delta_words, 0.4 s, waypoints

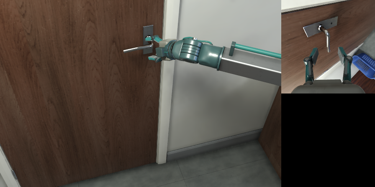R 36 1021 1111, -57 52 63, 16 83 -54, 61. Camera 2077, 0 76 65, 100 0 0

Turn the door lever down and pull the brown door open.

R left 19 down 11 away 11 tipaway 0
